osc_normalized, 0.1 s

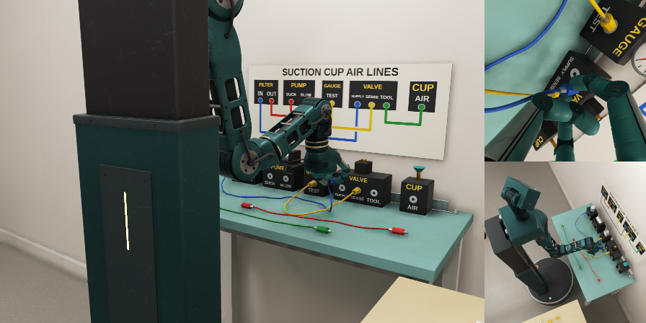R 488 -128 70, 73 -7 -68, 68 -4 73, 23, tips 0 29 106, 14 8 150, -12 7 149. Base. Camera -672 -518 376, 84 50 -20, 51 -86 0

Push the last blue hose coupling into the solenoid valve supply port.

[0.010, -0.004, -0.044, 0.011, 0.030, 0.012, 0.89, 0.000, 0.000, 0.000, 0.000, 0.000, 0.000, 0.000, 0.000, 0.000, 0.000, 0.000, 0.000]
